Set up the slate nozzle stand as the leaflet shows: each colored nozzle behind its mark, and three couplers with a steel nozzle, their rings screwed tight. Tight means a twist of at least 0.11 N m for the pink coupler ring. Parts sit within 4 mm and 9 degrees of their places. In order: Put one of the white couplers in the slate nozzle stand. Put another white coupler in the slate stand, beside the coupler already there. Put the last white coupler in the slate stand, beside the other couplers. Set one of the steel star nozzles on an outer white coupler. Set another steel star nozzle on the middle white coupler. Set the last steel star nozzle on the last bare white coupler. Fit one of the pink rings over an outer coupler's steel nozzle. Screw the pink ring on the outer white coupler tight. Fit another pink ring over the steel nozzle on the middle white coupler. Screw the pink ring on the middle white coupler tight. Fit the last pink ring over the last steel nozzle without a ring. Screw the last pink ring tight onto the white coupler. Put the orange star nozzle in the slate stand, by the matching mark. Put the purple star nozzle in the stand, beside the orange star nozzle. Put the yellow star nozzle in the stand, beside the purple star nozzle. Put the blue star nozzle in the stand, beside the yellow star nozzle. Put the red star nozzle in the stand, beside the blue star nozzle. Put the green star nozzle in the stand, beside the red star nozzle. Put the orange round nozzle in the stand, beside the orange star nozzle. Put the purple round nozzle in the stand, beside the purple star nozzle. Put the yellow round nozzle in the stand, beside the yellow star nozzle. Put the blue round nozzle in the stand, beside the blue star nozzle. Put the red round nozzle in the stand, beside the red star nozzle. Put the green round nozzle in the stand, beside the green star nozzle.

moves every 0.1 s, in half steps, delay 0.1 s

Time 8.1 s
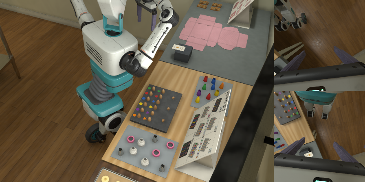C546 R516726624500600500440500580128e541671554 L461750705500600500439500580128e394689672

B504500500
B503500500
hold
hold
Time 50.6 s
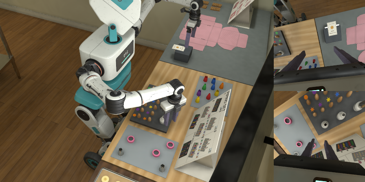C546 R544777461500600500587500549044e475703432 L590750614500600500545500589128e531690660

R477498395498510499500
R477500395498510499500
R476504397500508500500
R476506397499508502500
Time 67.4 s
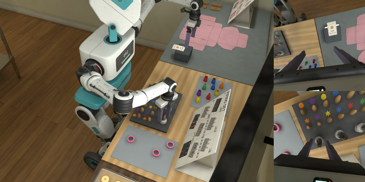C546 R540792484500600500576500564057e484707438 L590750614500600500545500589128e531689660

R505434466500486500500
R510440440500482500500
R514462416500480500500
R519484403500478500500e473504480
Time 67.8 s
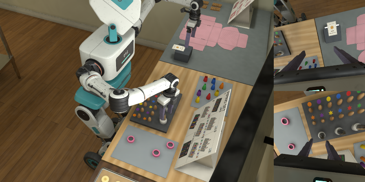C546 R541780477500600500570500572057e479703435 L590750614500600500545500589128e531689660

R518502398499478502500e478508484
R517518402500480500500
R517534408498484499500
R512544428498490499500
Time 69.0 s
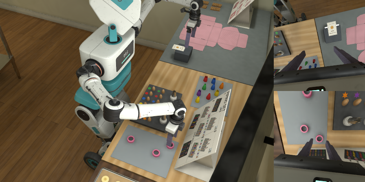C546 R547791444500600500554500584057e474712430 L590750614500600500545500589128e531690660

R499544502
R499554502
R500552500
R500538500
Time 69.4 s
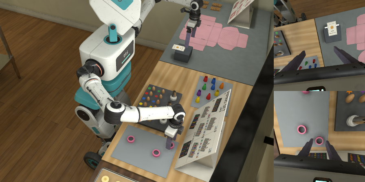C546 R547800444500600500554500584057e475716430 L590750614500600500545500589128e531690660

R500522500
R500508500
hold
hold
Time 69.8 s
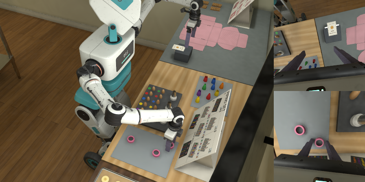C546 R547804444500600500554500584057e475718430 L590750614500600500545500589128e531690660

R500500500500500500460
R500500500500500500460
R500500500500500500460
hold
R500500500500500500490
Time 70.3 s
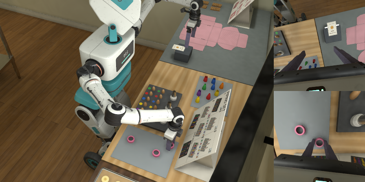C546 R547804444500600500554500584040e475718430 L590750614500600500545500589128e531690660

R500500500500500500490
R501490503500500500490
R501470504500498500500e499476502
R502446518500494500500e501466504
R507426541500486500500
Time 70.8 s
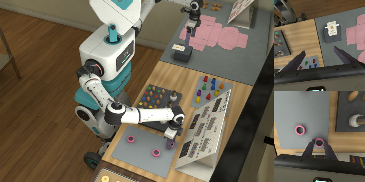C546 R547801445500600500553500585040e475716430 L590750614500600500545500589128e531689660

R510426563499480502500
R512438580499476502500
R513454591500474500500
R515466598502474501500
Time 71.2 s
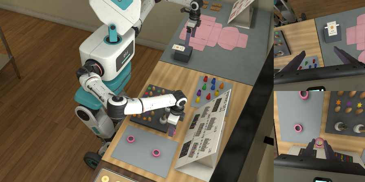C546 R549786458500600499541501591040e479709433 L590750614500600500545500589128e531690660

R515476603502474501500
R517484605500474500500
R517488605500474500500e546488550
R515492603502474501500e547490554
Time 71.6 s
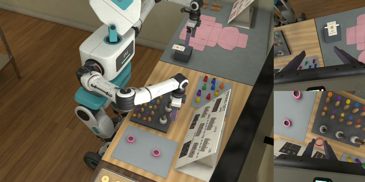C546 R552780477500600499524501597040e488706442 L590750614500600500545500589128e531690660

R515496605502474501500e546496558
R517500605503474499500e544502562
R517502603501476498500
R514504600500480500500
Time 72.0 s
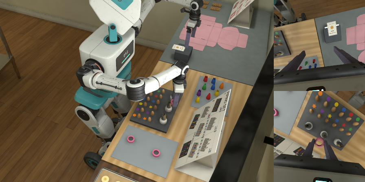C546 R555779501499600500503500600040e499705456 L590750614500600500545500589128e531689660

R514504589501488498500
R511504573501494498500
R509502554
R506502538
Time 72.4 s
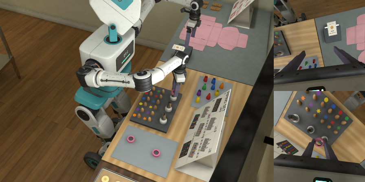C546 R559780524500600499490501600040e507706471 L590750614500600500545500589128e531689660

R504502525
R503502516
hold
R501500503
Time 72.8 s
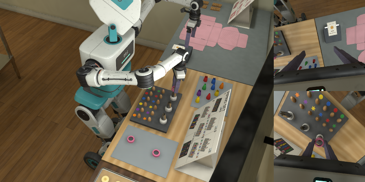C546 R560780530500600499490501600040e509707476 L590750614500600500545500589128e531689660

hold
hold
hold
R498518499
R498538499500502500500
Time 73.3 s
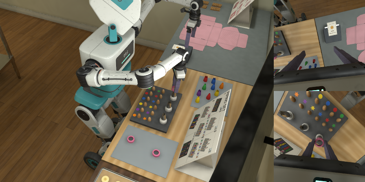C546 R560780530500600500490500600040e509707476 L590750614500600500545500589128e531690660

R498550499
R497552501
R498540499
R500522500
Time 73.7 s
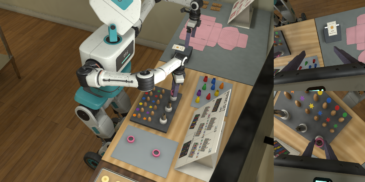C546 R559790530500600499491501600040e510712476 L590750614500600500545500589128e531690660

R500512500
R500510500
R500506500
hold
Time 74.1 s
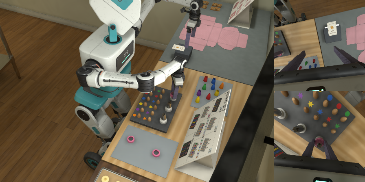C546 R559794530500600500491500600040e510714476 L590750614500600500545500589128e531690660

hold
R500502500
R500504500502508501500
R500504500502544501500
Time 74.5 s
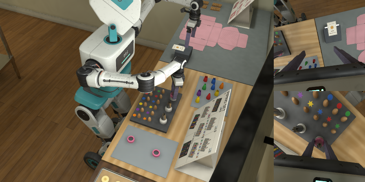C546 R560795530500600500492500600040e510714476 L590750614500600500545500589128e531690660

R499502502500584500500e499486504
R497500501500600500500
R497500501500602500500
R497500501500604500500
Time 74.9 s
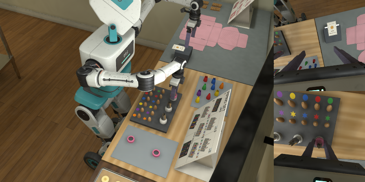C546 R560795530501600500552500586040e510712476 L590750614500600500545500589128e531690660

R497500501499604502500
R499500502501604503500
R499500502500604500500
R499500502500602500500e497480508
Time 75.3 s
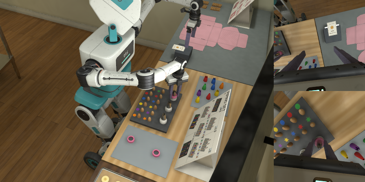C546 R560795530500600500598500522040e510710477 L590750614500600500545500589128e531690660

R499500502500602500500
R499500502500604500500
R499500502500604500500
R499500502500604500500
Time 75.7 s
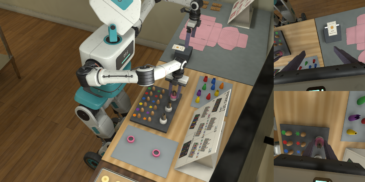C546 R560795530500600500589500454040e509707479 L590750614500600500545500589128e531690660

R499500502500602500500
R499500502500602500500
R499500502500604500500
R499500502500604500500e497478514
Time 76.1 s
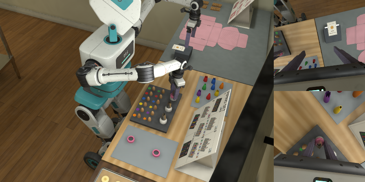C546 R560795530500600500529500404040e509704480 L590750614500600500545500589128e531690660

R499500502500604500500
R499500502500604500500e497488508
R500500500500602500500e499498502
R500500500500602500500
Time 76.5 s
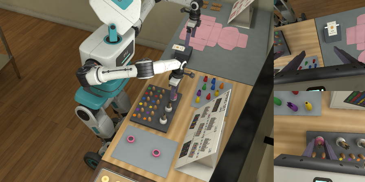C546 R560795530500600500451500413040e508700483 L590750614500600500545500589128e531689660

R500500500500604500500e500500500
R499500502500604500500
R498500499500604500500e501504496
R497500501499604502500
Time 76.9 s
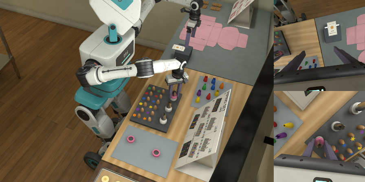C546 R560795530501600500401501484040e508699484 L590750614500600500545500589128e531690660

R498500499499596502500
R497500501500558500500
R497500501500520500500
hold
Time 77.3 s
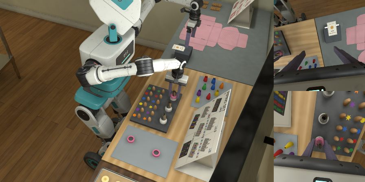C546 R560795530501600500408501539040e508697485 L590750614500600500545500589128e531689660

hold
R498500499501498503510
R498500499501498503509
hold
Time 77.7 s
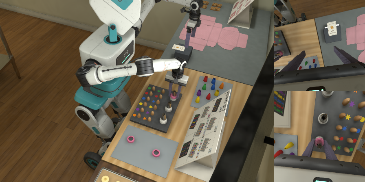C546 R560795530500600500408500539040e508698485 L590750614500600500545500589128e531689660

R500500500500500500500
R500500500500492500500
R500500500500456500500
R501500498500416500500
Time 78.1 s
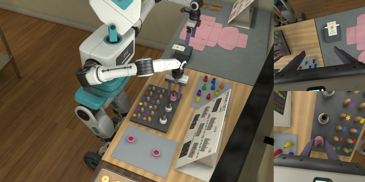C546 R559795530500600500405500532049e508698485 L590750614500600500545500589128e531689660

R501500498500398500500
R500500500500396500500
R500500500500396500500
R500500500500396500500
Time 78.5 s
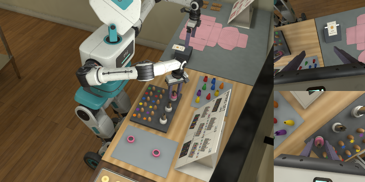C546 R559795530500600500410500457049e509702482 L590750614500600500545500589128e531689660

R502500501502396501500
R500500500502396501500
R500500500500396500500
R500500500500396500500
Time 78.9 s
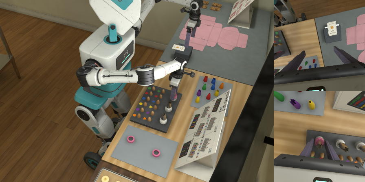C546 R559795530500600500469500405049e509706479 L590750614500600500545500589128e531690660

R500500500500398500500
R500500500500398500500
R499500502502396501500
R500500500502396501500
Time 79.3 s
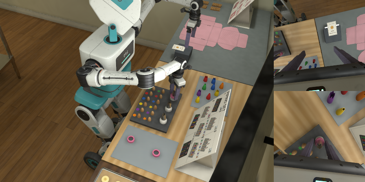C546 R559795530500600500546500411049e510709478 L590750614500600500545500589128e531690660

R500500500500396500500
R500500500500396500500
R500500500500396500500e498502495
R501500498502396501500
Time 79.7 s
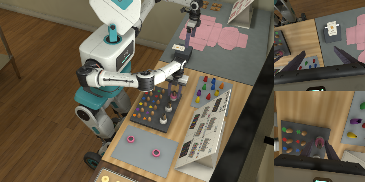C546 R559795530500600500596500472049e510713476 L590750614500600500545500589128e531689660

R500500500500396500500
R500502500500396500500
R500500500500396500500
R500500500500396500500
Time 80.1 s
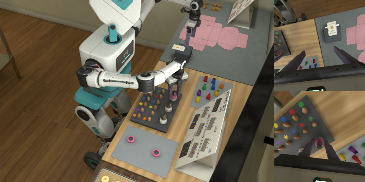C546 R559795530500600500587500550049e510714476 L590750614500600500545500589128e531689660

R500500500500396500500
R502500501500396500500
R500500500500396500500
R500500500499396502500
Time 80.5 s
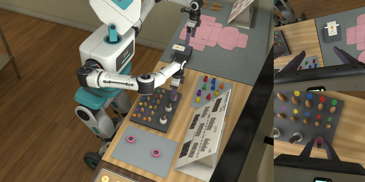C546 R560795530500600500524500597049e510716475 L590750614500600500545500589128e531689660

R500500500500396500500
R499500502500404500500
R500500500500440500500
hold
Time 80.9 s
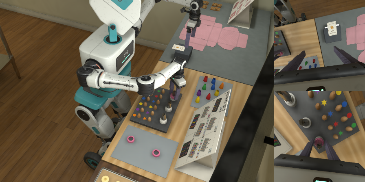C546 R559795530500600500453500588049e510718475 L590750614500600500545500589128e531689660

hold
hold
R500500500500500500486
hold
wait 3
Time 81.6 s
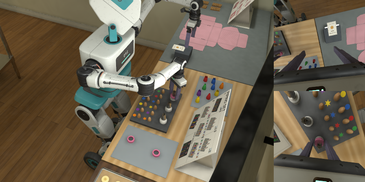C546 R560795530500600500450500587049e510718475 L590750614500600500545500589128e531689660

hold
hold
R500500500500500500494
R500500500500524500500
R500500500500566500500
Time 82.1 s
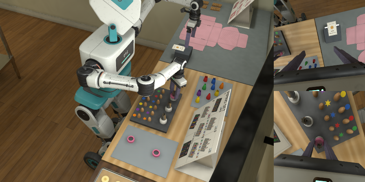C546 R560795530500600500452500588040e510718475 L590750614500600500545500589128e531689660

R499500502500594500500e501486504
R497500501500604500500
R497500501500604500500
R497500501499604502500
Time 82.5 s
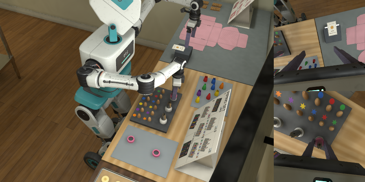C546 R560795530501600500522500598040e510716475 L590750614500600500545500589128e531689660

R499500502499604502500
R499500502500604500500
R497500501500604500500
R497500501500604500500
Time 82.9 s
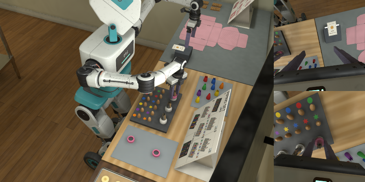C546 R560795530500600500585500552040e510715476 L590750614500600500545500589128e531689660

R497500501500604500500
R497500501500604500500
R499500502502604501500
R499500502502604501500e499486504
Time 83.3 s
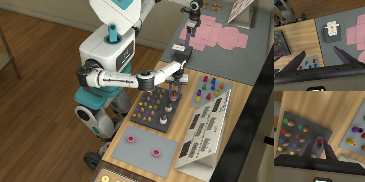C546 R560795530500600499597499475040e510713476 L590750614500600500545500589128e531689660

R499500502500604500500
R497500501500604500500
R497500501500604500500
R499500502502604501500
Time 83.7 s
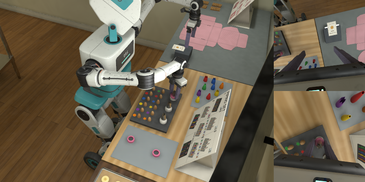C546 R560795530500600500558499418040e510710477 L590750614500600500545500589128e531690660

R499500502500604500500
R499500502500604500500
R499500502500604500500e499482510
R499500502500604500500
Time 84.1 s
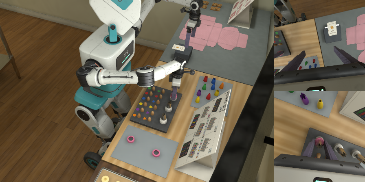C546 R560795530500600500481500402040e509708478 L590750614500600500545500589128e531690660

R499500502500604500500
R499500502502604501500
R499500502502604501500
R499500502500604500500
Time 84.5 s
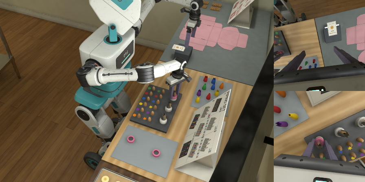C546 R560795530500600500416500446040e509704480 L590750614500600500545500589128e531689660

R499500502500602500500
R499500502500602500500
R499500502500580500500
R497500501500538500500
